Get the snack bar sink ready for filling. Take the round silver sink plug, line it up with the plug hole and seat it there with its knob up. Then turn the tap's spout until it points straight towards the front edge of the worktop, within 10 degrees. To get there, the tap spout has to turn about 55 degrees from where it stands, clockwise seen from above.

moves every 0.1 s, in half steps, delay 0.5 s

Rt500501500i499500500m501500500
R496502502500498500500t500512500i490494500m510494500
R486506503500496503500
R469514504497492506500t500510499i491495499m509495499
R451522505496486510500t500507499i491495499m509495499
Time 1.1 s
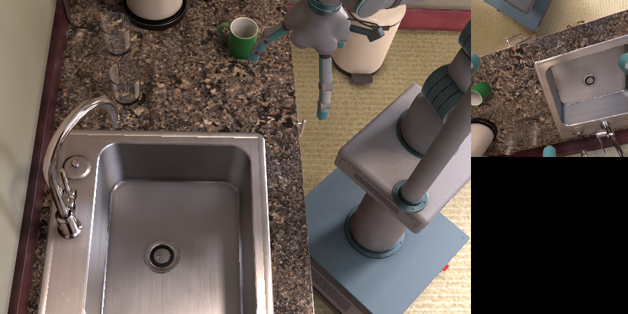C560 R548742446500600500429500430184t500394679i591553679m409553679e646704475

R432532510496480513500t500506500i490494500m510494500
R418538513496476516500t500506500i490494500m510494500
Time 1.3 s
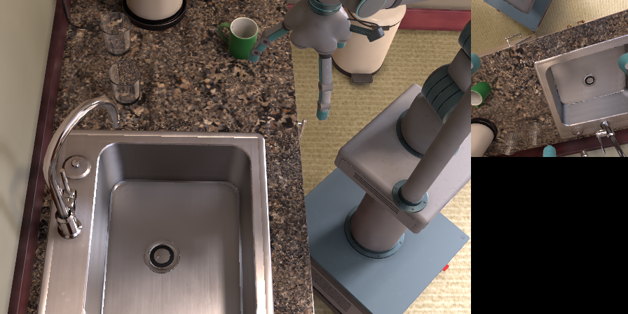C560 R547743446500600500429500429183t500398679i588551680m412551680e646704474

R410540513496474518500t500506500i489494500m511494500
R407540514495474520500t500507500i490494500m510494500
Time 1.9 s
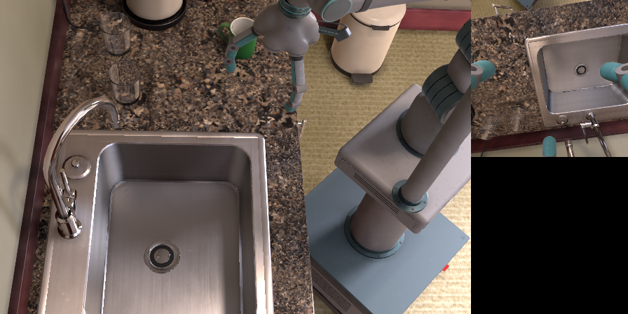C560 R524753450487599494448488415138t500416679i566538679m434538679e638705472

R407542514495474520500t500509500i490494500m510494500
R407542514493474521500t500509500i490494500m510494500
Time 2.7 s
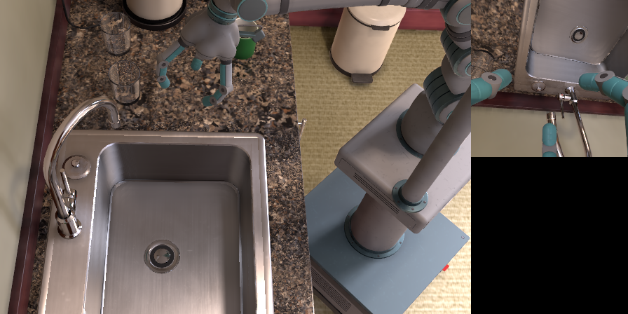C560 R486770455468592478488473405089t500438679i544525679m456525679e615711470

R418558493495480517500t500512500i496497500m504497500
R425562486495482514500t500511500i498499500
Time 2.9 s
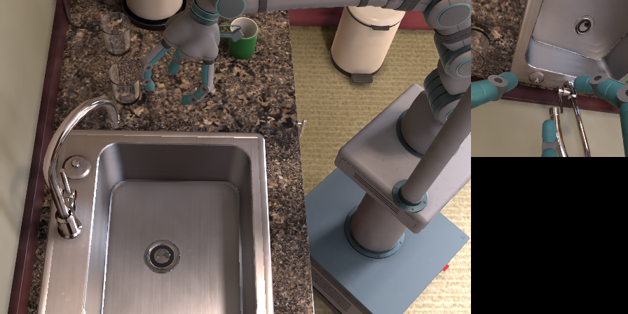C560 R475775456464589473499471404073t500446679i537521679m463521679e607714471

R436564480496484513500t500506497i488493495m512493495
R443566476496488510500t500504500i499500500m501500500
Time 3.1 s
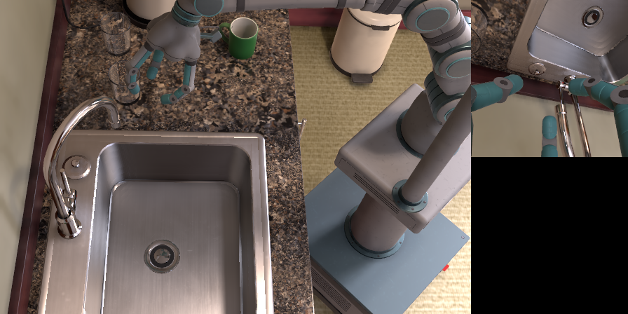C560 R465780457462586467511469405058t500454679i530518679m470518679e599719472

R448564470497490509500t500508498i491495496m509495496
R455568466497492509500t500515494i484491491m516491491
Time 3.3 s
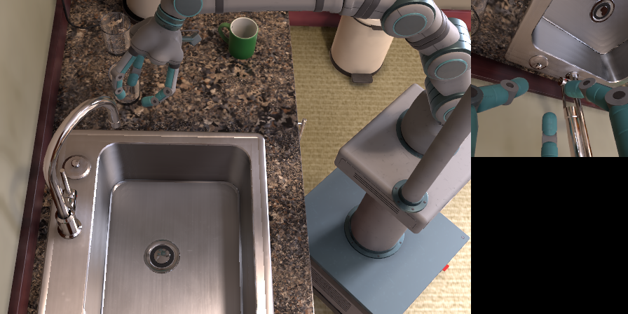C560 R456786457460584463520469407049t500462679i528516679m472516679e591725472

R461568466499494507500t500499501i504502502m496503502
R467564465499494504500
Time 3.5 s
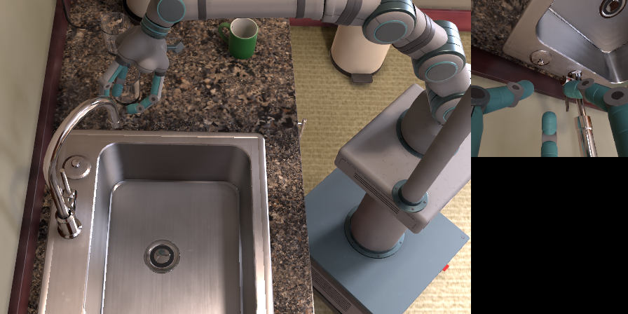C560 R449793454459582459527468409039t500468678i525514678m475514678e584731473

R474552469499496504500
R483534481499498504500
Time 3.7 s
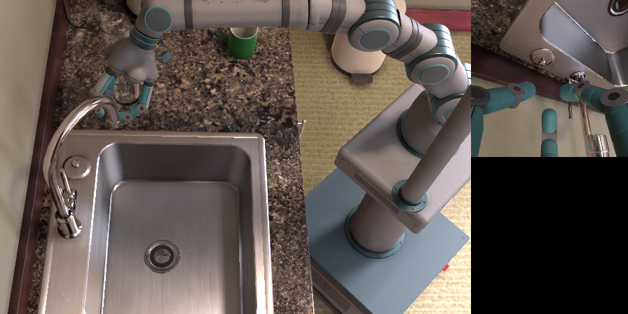C560 R443800451459580457532468411034t500471678i522513677m478513677e578737472

R491516489m498501500
hold
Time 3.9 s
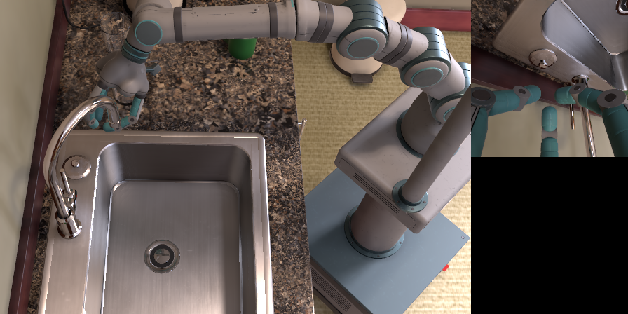C560 R439808448458579455535469412015t500478675i513508673m487508673e574742471

hold
hold
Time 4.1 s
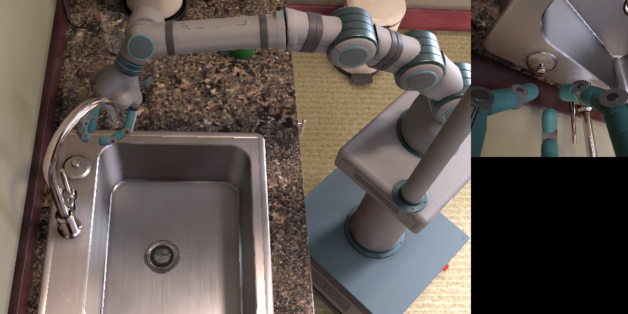C560 R436814444458578454537469412037t500471678i524514679m476514679e571747470

R500500500
R499502499t500501500i498499500m501499500
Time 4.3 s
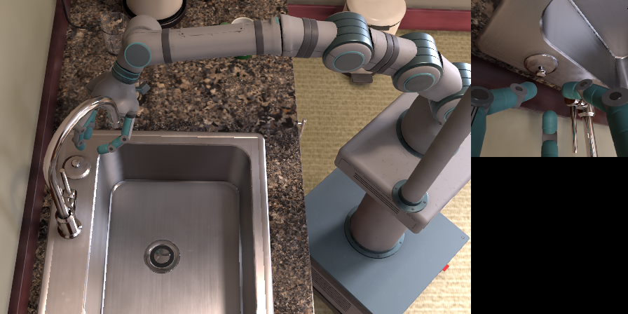C560 R435816443457578454538469413040t500470679i525515679m474515679e570749469

R494506497t500504499i494497498m505497498
R489514495t500501500i499499499m501499500
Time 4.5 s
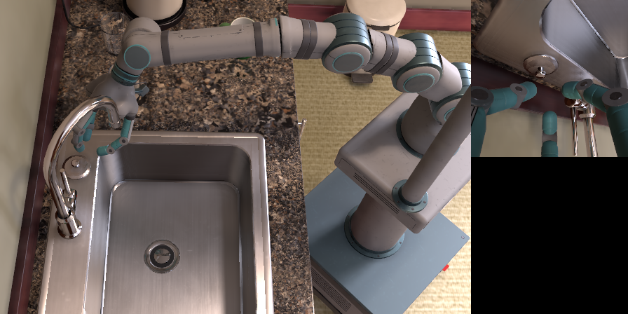C560 R434816443457578454537469413040t500470679i525515679m474515679e570748469

R480526489i501501500
R470534485
R467538482
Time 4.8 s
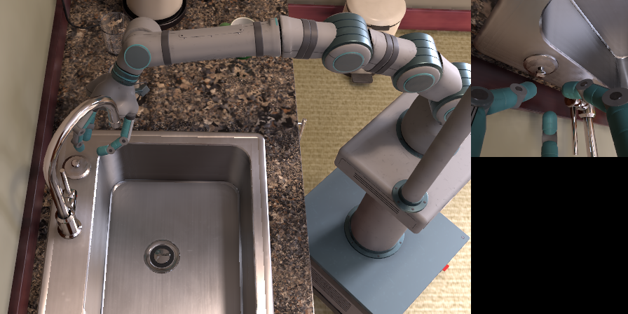C560 R434816443457578454537469413040t500470679i526515679m474515679e570749469

R470536485
R477530489
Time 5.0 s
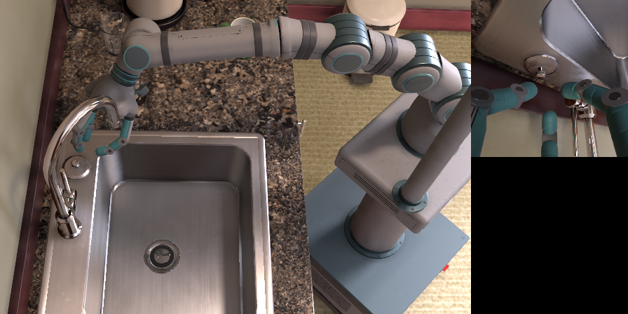C560 R434817442457578454537469413034t500472678i522513678m476514678e569751469

R484522493t500504500i496498500m504498500
R490516496
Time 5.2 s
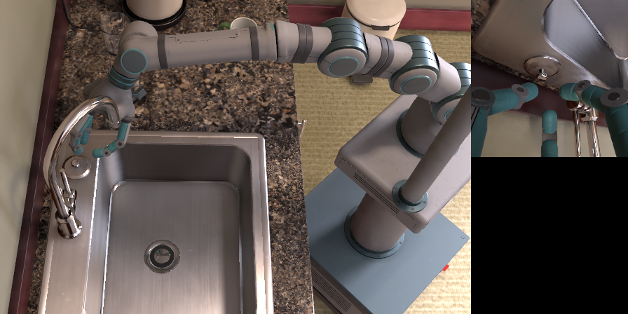C560 R431821441458578454537469413036t500472679i524514678m476514678e566756468

R496512499t500505500i496497500m504498500
Rt500504500i496497500m504498500
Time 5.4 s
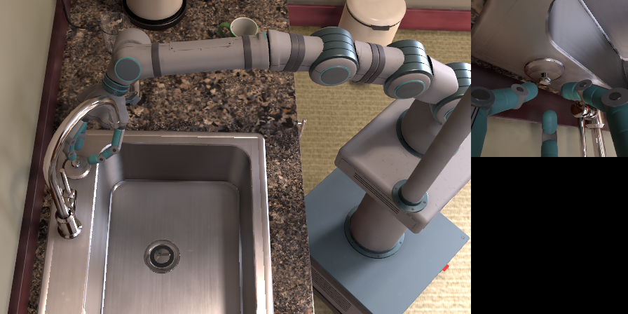C560 R428825439458578454537469413037t500471679i524514679m475514679e563763467

R500502500t500504500i496497500m504498500
Rt500504500i496498500m504497500
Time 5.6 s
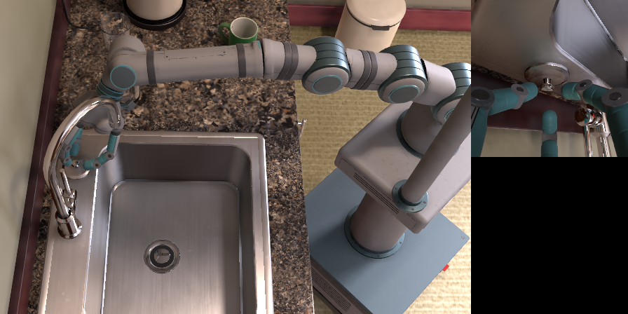C560 R425828438458578454537469413036t500472679i524514679m476514679e561768466

R500502500t500502500i498499500m504497500
Rt500499500i500500499m504497500
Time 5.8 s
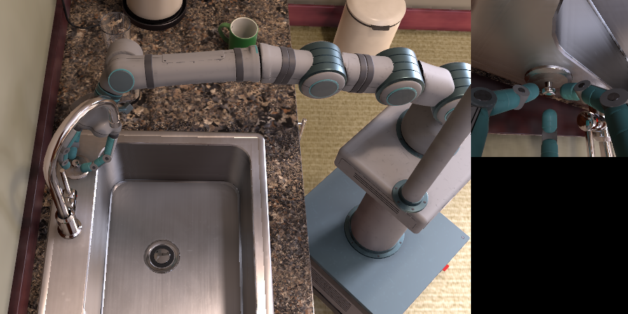C560 R424830438458578454537469413030t500475679i521513679m478513679e561769466

Rm504498500
Rm505498500
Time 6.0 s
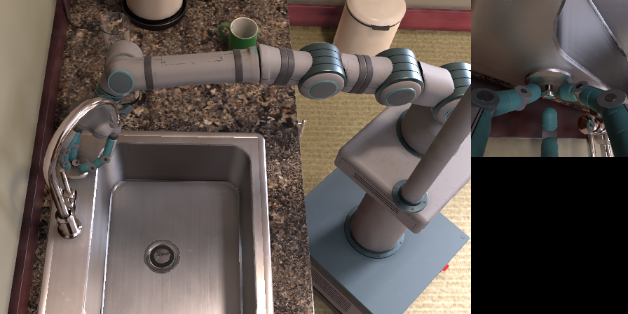C560 R424830438457578454537469413025t500478679i519511679m480512679e561769466

Rm505498500
Rm505497500
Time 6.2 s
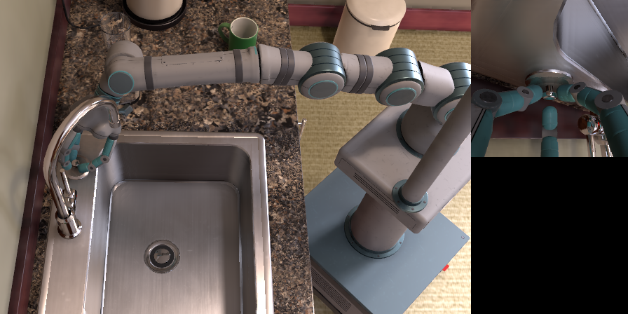C560 R424830438457578454537469413022t500479679i518511679m483510679e561769466

Rm501499499
Rt500505498i494496497m506496495
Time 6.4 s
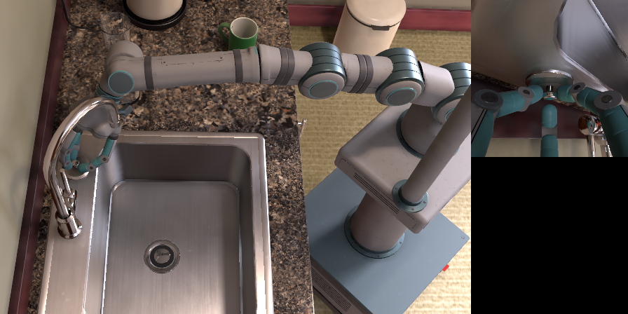C560 R424830438457578454537469413020t500479679i518511679m486508679e561769466

Rt500510496i488493494m512493492
R501498501t500512494i486491492m515491490
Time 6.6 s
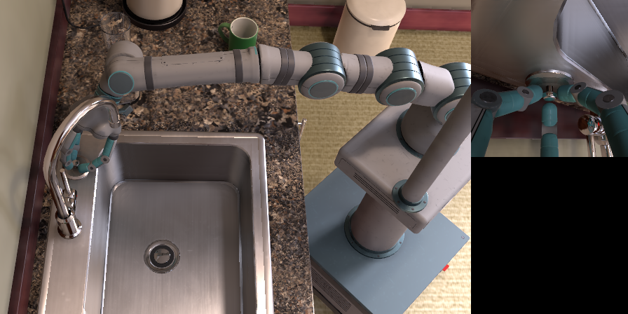C560 R424830438457578454537469413018t500479678i518511679m488507679e561769466

R503486503
R510476507t500507496i492494495m509495494
R527474515t500506497m502499499
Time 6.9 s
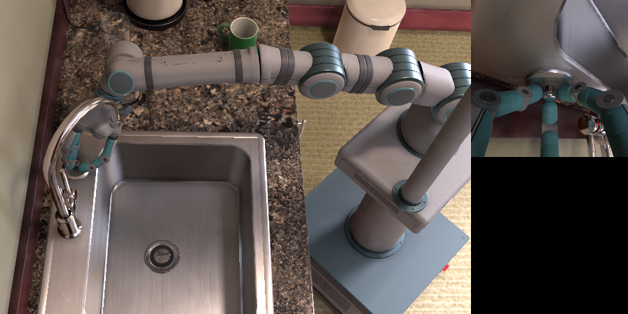C560 R424830438457578454537469413015t500480678i517510678m489506678e561769466

R543474522i492493495
R556478526t500508496i491492494m503498498
R567488528t500507497i492491495m502499499
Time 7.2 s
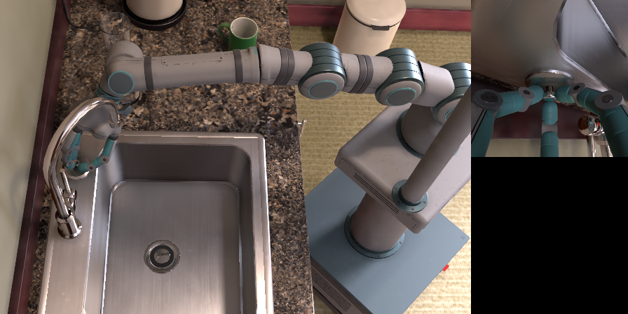C560 R425830438457578454537469413013t500481678i516510678m492505677e561768466

R570494522t500508496i491490494m504498498
R568500498500502497500t500510495i490489493m505498497
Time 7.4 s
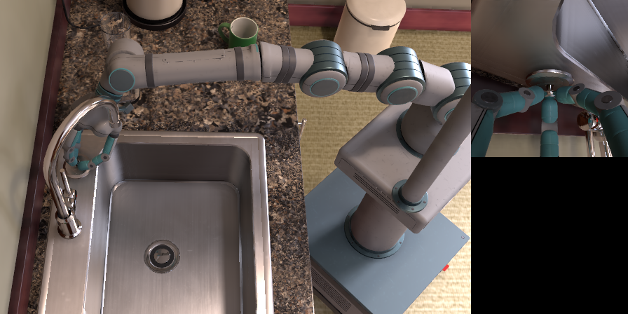C560 R426827439457578454537469413010t500481677i516511678m495503675e563762467

R560508466500504497500i490489492e542442488
R546516431501504499500t500509495i491490493m503499498
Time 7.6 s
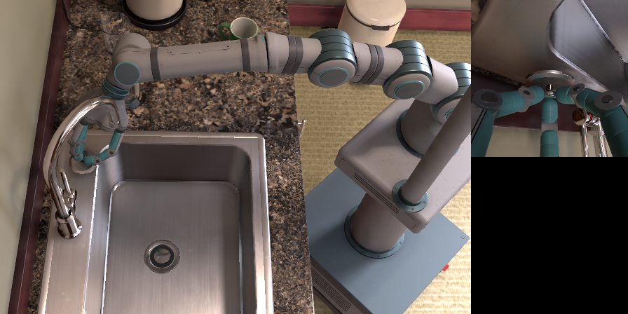C560 R431825441457577454537469413010t500481677i516511678m494503676e568752469

R537524409501506499500t500507496i493490494m502500499
R534530403500506500500i494491495m501500500
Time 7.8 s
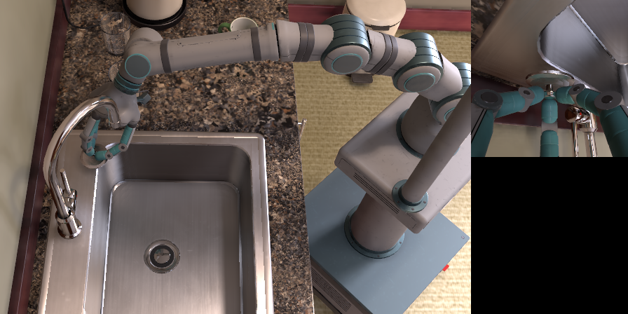C560 R439824444457577454537469413010t500481678i515510678m494503676e574743470

R536538407500506500500m500501500
R539548418i494490494
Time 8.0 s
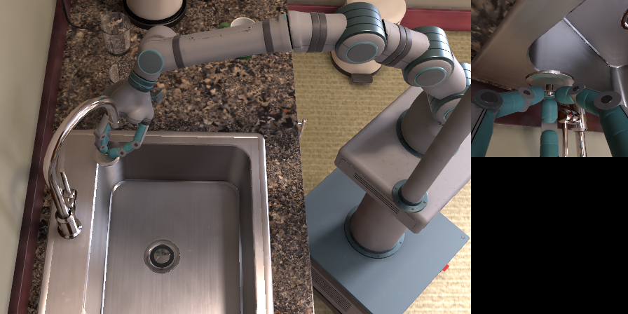C560 R446824443456577454536468412010t500481678i515510678m494503676e579737469

R544558428500504500500
R545566441
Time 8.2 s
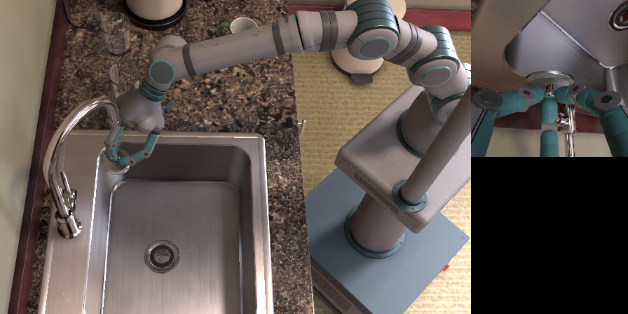C560 R451826435456578455534469412009t500481677i515510677m494503676e582734465

R547572451500502500500t501508496i493491495
R547578459499502499500t501508496m500500501
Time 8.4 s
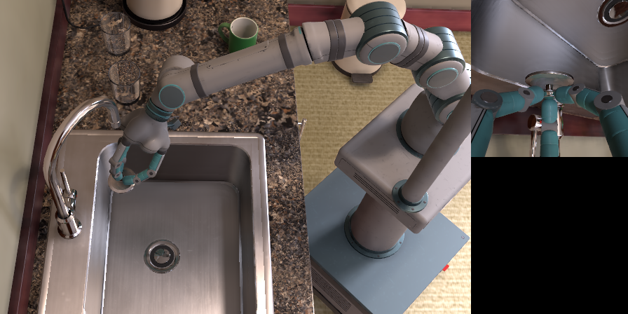C560 R454830424455578456532469411010t500481677i516510677m494503676e584733460

R547578465t501508496m499500501
R545574468500502500500m503498498
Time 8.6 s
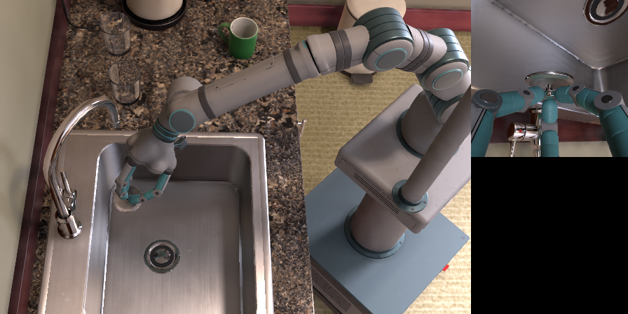C560 R459836416454578457531469410010t500481677i516509677m494504676e586733457

R540564472t500500501i497502500m505497497
R529546481t500492505i506508506m497501503
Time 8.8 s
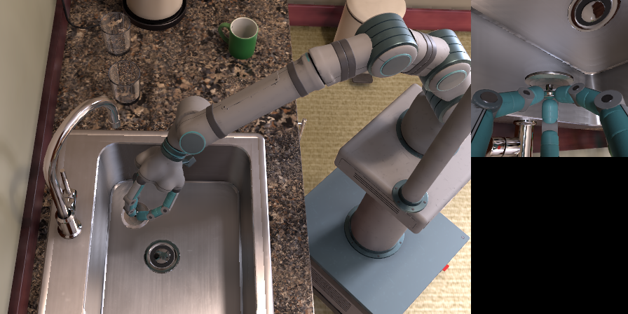C560 R464843409453578458530469410010t500481677i516509677m494504676e586734454

R517526488t500497504i503506505m500500502
Rt500500502i501502503m501499502
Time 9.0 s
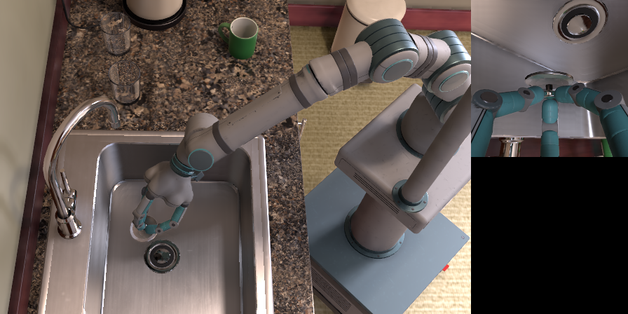C560 R469852405454578458529468410008t500483677i515507676m494504677e586736452

R501502499t500504501i497499501
Rt500504500i496498500
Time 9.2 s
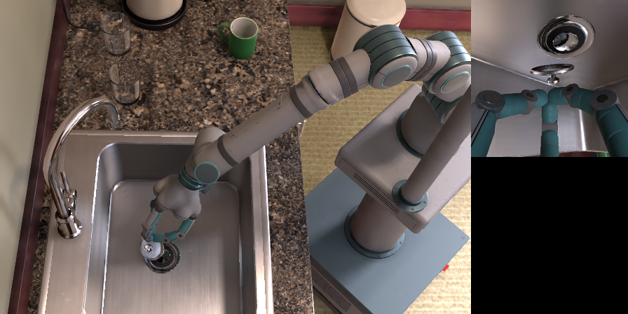C560 R474860402453578458528469409001t500487674i511502673m494504676e586738450

Rt500505500i496498500
Rt500505500i495498500
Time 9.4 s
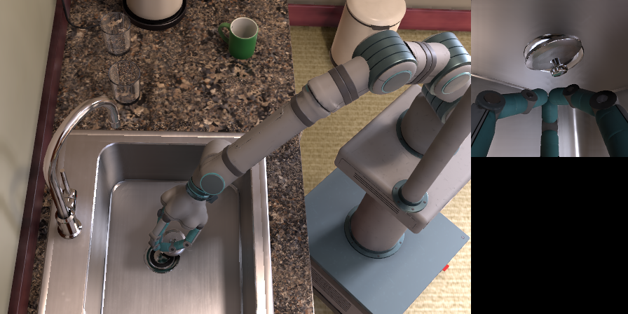C560 R476864400453578459528469409007t500483678i513507677m493504678e586739449

Rt500496500i504502500m491505500
R503500503503502497500t500484500i515508499m480511500
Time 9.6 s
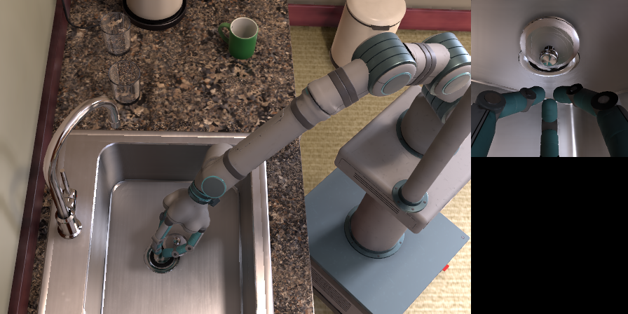C560 R477865399453578458528469409006t500484678i514508679m494504679e586739449

R509500505505502491500t500474500i524514500m472516500
R513500510511504486500t500477500i520512500m478513500
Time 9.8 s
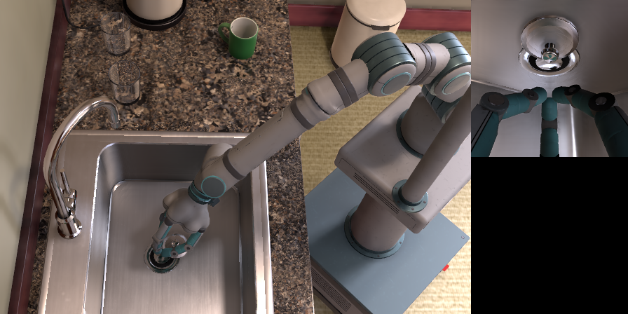C560 R477865399453578458528469409003t500486679i512507679m494503679e586739449

R519500515515508481500
R522500515518510478500i505503500
